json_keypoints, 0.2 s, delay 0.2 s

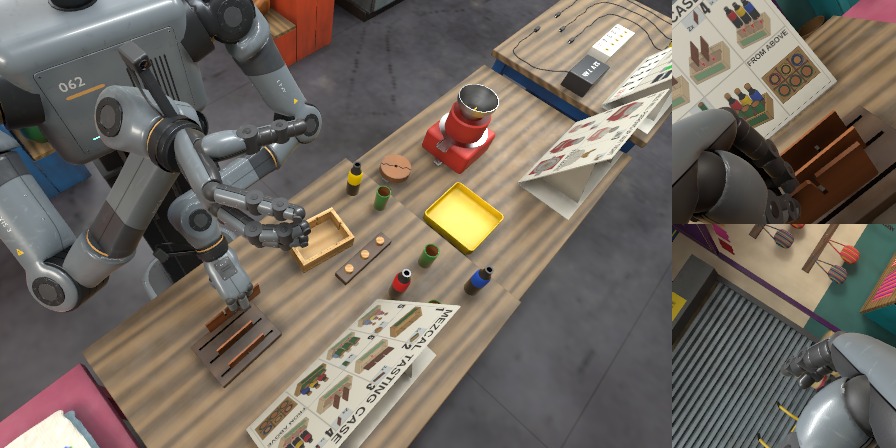R 539 51 651, 60 79 14, 80 -60 0, 96, tips 17 -13 122, 29 106 123, 6 107 125, -18 107 121. L 405 -22 99, 7 -1 -100, -100 -4 -7, 0, tips 16 -41 123, 24 -55 124, 6 -55 124, -13 -41 59. Camera 748 -97 979, -35 38 -86, 63 78 8
{"right": {"points": [467.0, -43.6, 635.0, 492.5, 86.2, 651.2, 585.0, 16.2, 651.7], "thumb": [16.8, -12.7, 121.9], "index": [29.1, 106.0, 123.5], "middle": [5.6, 107.0, 124.6], "ring": [-18.0, 106.8, 121.1]}, "left": {"points": [396.3, -20.5, 218.4, 395.2, -21.9, 98.0, 415.1, -21.2, 99.5], "thumb": [16.0, -41.1, 122.9], "index": [24.2, -55.4, 124.4], "middle": [5.6, -54.6, 123.9], "ring": [-13.3, -40.5, 58.7]}}

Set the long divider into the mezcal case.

{"right": {"points": [466.7, -42.7, 635.1, 492.0, 87.2, 651.3, 584.5, 17.3, 651.9]}, "left": {"points": [375.9, 65.9, 238.1, 375.1, 67.8, 117.7, 395.0, 67.6, 119.2], "thumb": [22.0, -75.0, 104.0], "index": [22.3, -36.4, 115.5], "middle": [5.6, -38.6, 114.2], "ring": [-13.3, -41.3, 57.5]}}
